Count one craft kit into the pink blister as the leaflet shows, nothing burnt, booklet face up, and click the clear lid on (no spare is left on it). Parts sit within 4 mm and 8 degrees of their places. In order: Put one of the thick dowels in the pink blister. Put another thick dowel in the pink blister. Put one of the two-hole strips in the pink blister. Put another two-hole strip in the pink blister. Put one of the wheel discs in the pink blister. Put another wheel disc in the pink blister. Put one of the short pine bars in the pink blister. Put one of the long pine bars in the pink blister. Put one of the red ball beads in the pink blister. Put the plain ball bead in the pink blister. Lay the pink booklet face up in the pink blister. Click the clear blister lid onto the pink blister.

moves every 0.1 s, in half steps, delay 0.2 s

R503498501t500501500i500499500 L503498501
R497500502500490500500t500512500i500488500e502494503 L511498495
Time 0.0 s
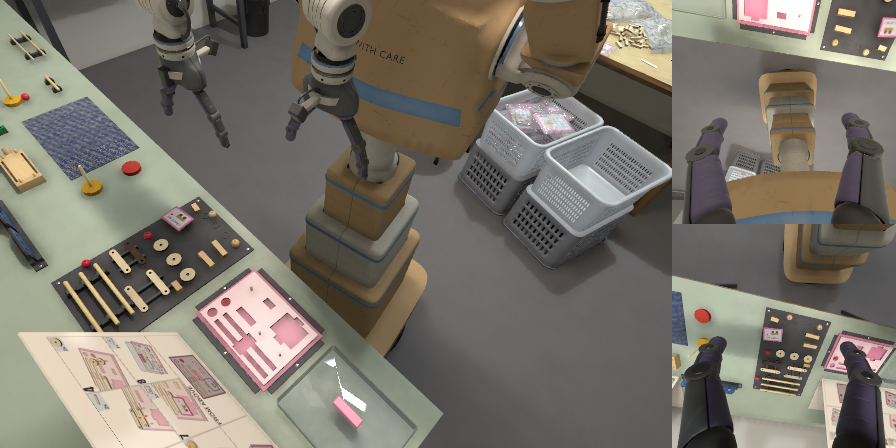C552 R441625403500600500583500444126t500426646i500574647e417540449 L503613376500600500417500556126t500575646i500426647e554525357

R484502505500474500500e504488510 L524498485
R470506509500464500500t500510499i500489499e496496517 L541498470
R456510513498462501500t500507499i500490499 L555498459
R445514513498462501500t500506500i500489500 L564498451
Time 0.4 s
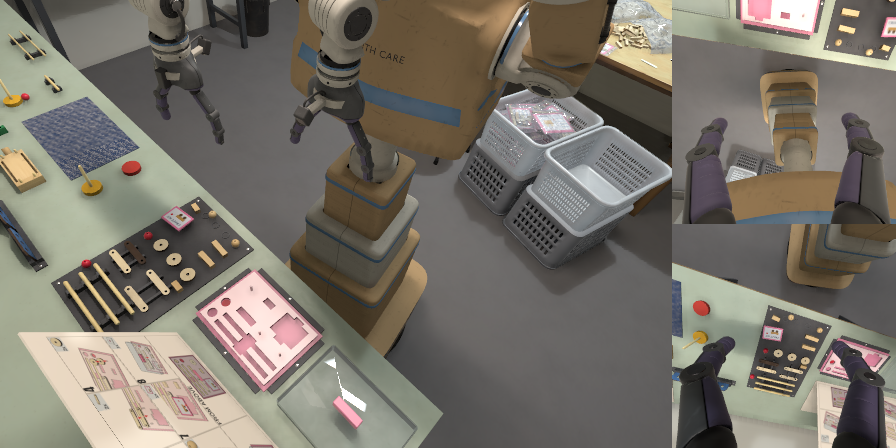C552 R437627404501600500591500458107t500438646i500561647e416539451 L507614372500600500417500556126t500575646i500426647e558525354

R438516514501462502500t500506500i500488500 L571498447
R437516515501462502500t500506500i500488500 L573498443
R435516516499462503500t500507500i500488500 L575498442
R436516518499462503500t500508500i500488500 L574498445
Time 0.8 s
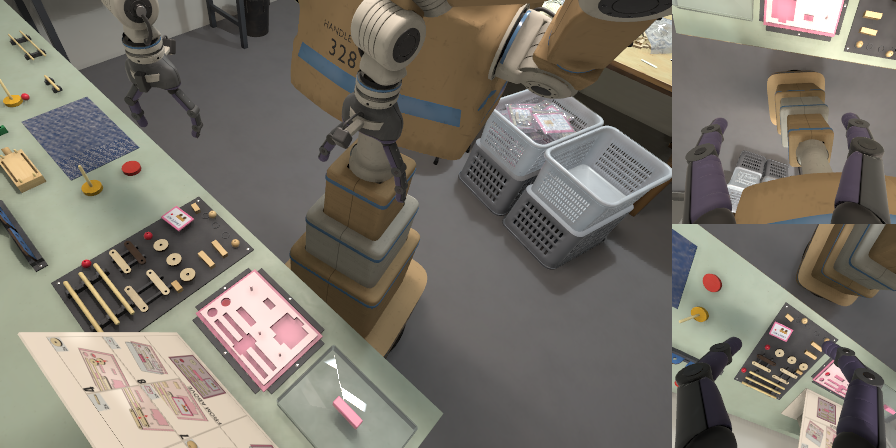C552 R423631407501600500599499485086t500445646i500548647e413543457 L521614360500600500417500556126t500575646i500426647e573524345

R436516518499462503500t500508500i500488500 L574496445e576504482
R437514515499462503500t500508500i500488500 L567498449e567504487
R435516516501460502500t500508500i500488500 L558498457
R443514514501462502500t500508500i500488500 L542498469
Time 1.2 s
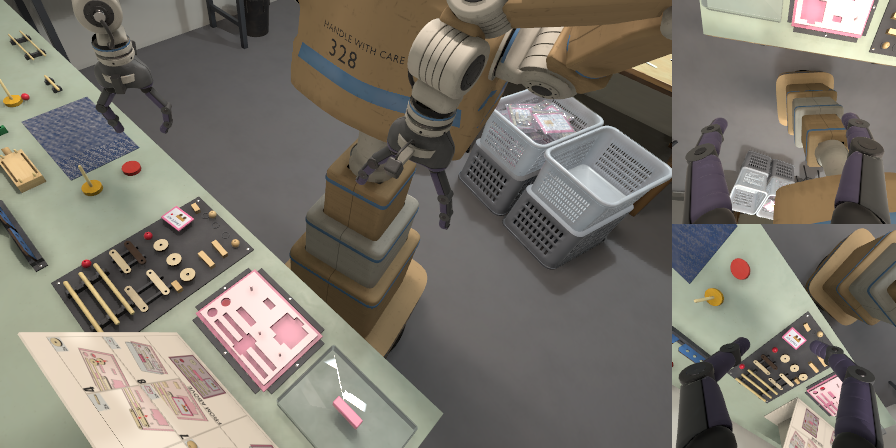C552 R409635411500600500599500514062t500455646i500534647e410546462 L536614348500600500417499556126t500575646i500426647e590526340

R451512511499462503500t500511500i500488500 L530498479
R464508510498462501500t500512500i500489500 L517498490
R478504506498462501500t500512500i500495500
R489500505499472503500t500512500i500495500
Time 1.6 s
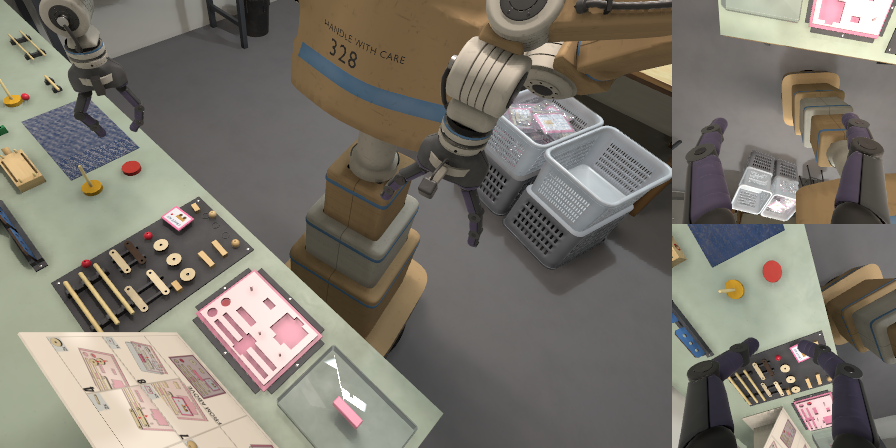C552 R398638413501600500591499542036t500467646i500520647e409548463 L543614343500600500417500556126t500575646i500426647e596527339

R497498502t500512500
R503498501500498500500t500503499i500493498
Rt500509496i500482493
R503496501t500504499i500495498
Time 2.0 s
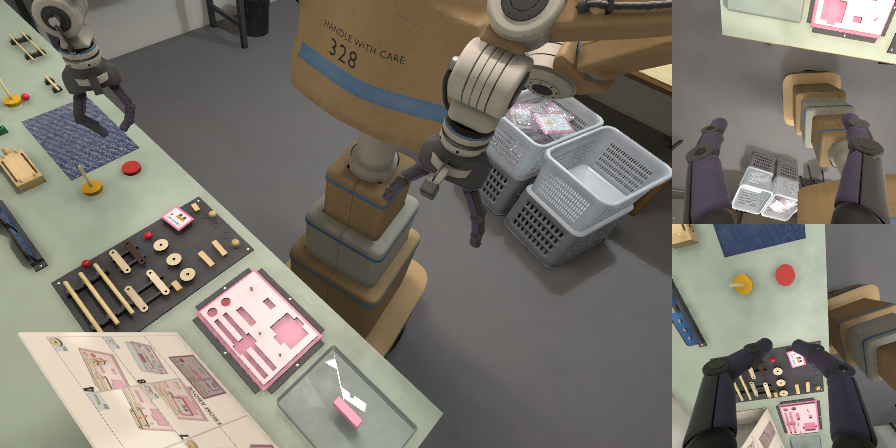C552 R396639414500600500585500553018t500481646i500515646e409549463 L543614343500600500417500556126t500575646i500426647e596527339

Rt500510498i500490496
Rt500499503i500510504
R504494502 L506496501
R505492504t500496502
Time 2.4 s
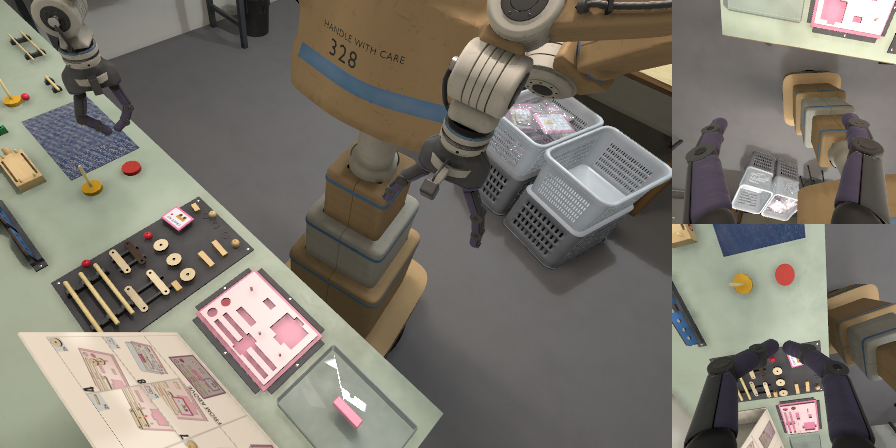C552 R396639414500600500585500553001t500488644i500505643e409549463 L543614343500600500417500556126t500575646i500426647e596527339

Ri500505501
hold
R503498501
hold
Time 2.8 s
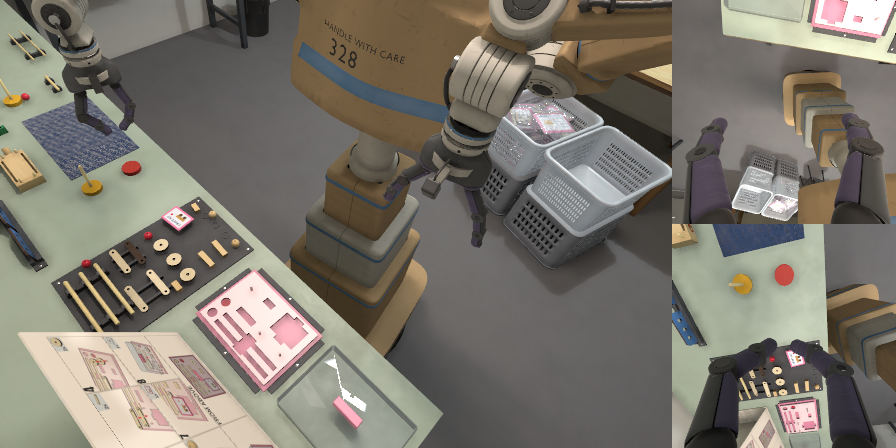C552 R396638414500600500585500553015t500484646i500515646e409548464 L543613343500600500417500556126t500575646i500426647e597527339

B501500508
B503501522
L503498501 B505501537
B506501551
B507502562
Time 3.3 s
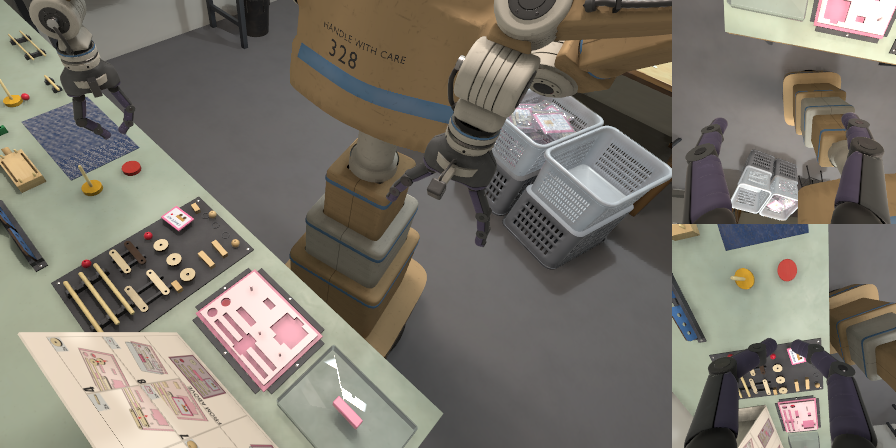C552 R397638407500600500583500556015t500484646i500516646e407548454 L547613343500600500415500552126t500575646i500426647e602527342

B508503567
B509502568
B508502564
B507502556
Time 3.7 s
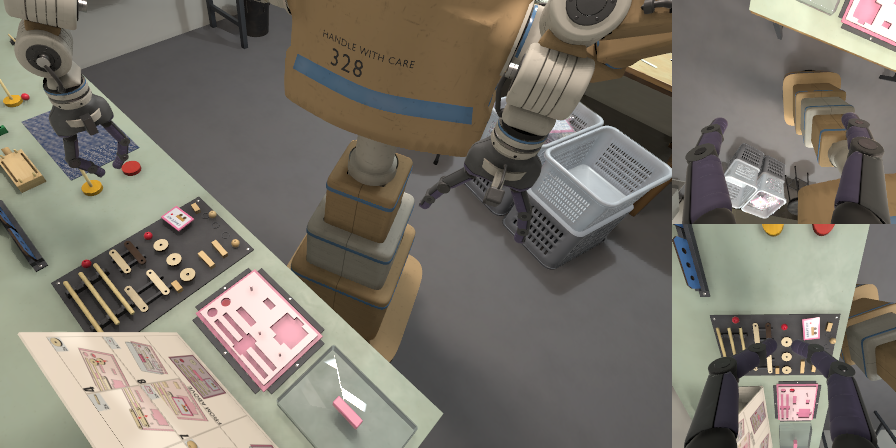C552 R404638378500600500570500571015t500484646i500516646e405548425 L564613343500600500406500535126t500575646i500426647e619527353

B506501544
B504501530
B502501515
hold
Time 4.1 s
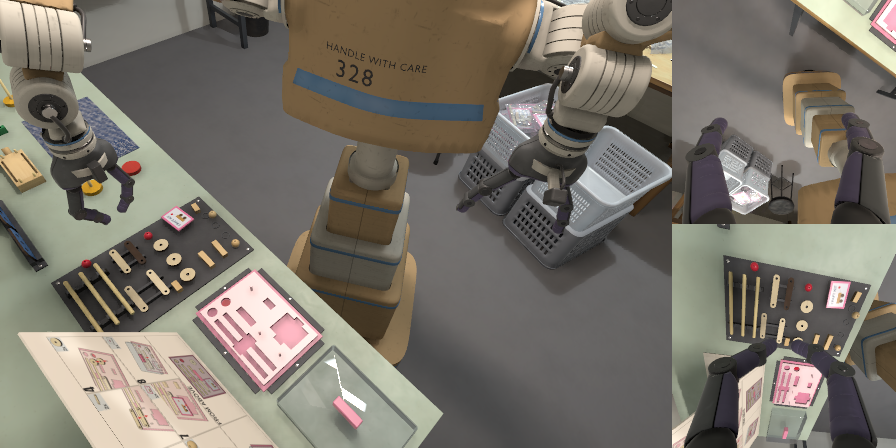C552 R414638355500600500559500581015t500484646i500516646e407548405 L577613345500600500402500521126t500575646i500426647e629527362

hold
hold
hold
hold
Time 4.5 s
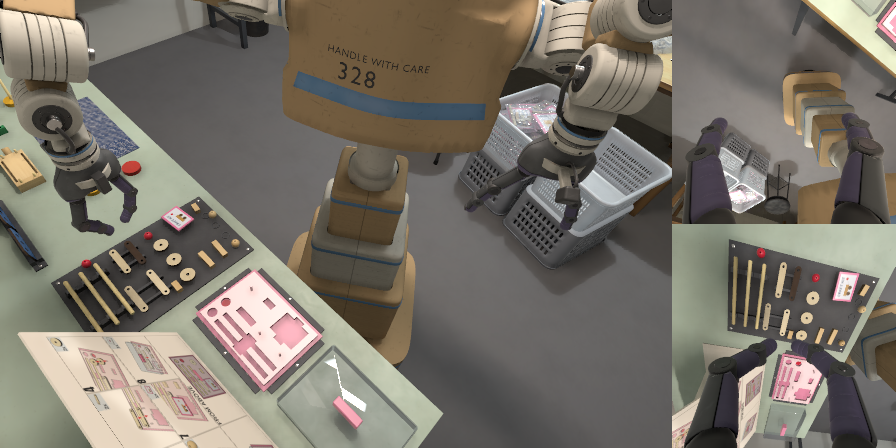C552 R415638353500600500558500582015t500484646i500516646e408548404 L578613346500600500402500519126t500575646i500426647e629527363

hold
hold
R496510501
R490524498500502500500e494528489
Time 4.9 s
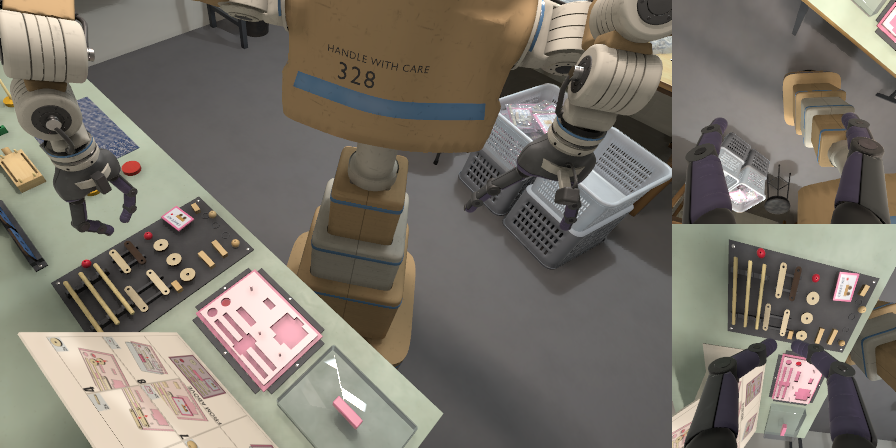C552 R415638353500600500558500582015t500484646i500516646e408548404 L578613346500600500402500519126t500575646i500426647e629527363

R483542492500506500500e492542485
R476556489498508500500e493548483
R470566488498510500500e495556481
R468572489498510502500e499560478
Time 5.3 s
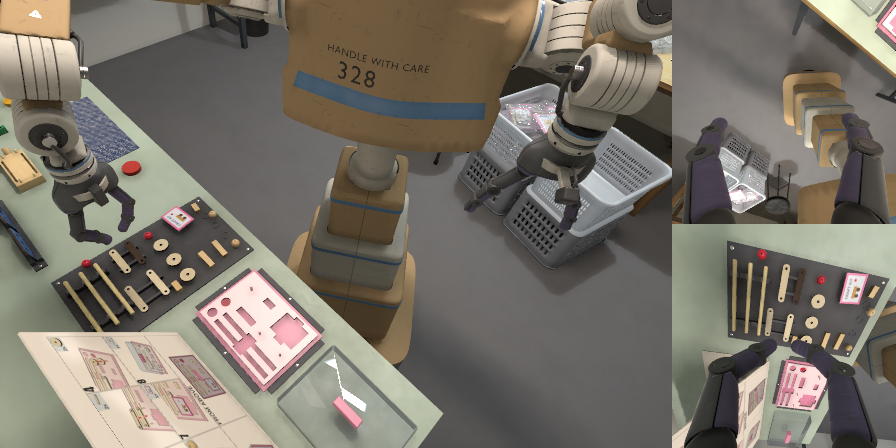C552 R411647352501600500560499580015t500484646i500516646e406556401 L578613346500600500402500519126t500575646i500426647e629527363

R468574489498508502500e504566475
R470570488498508500500e509562476
R474564490498510500500e509546476
R478552491498510502500e513536476
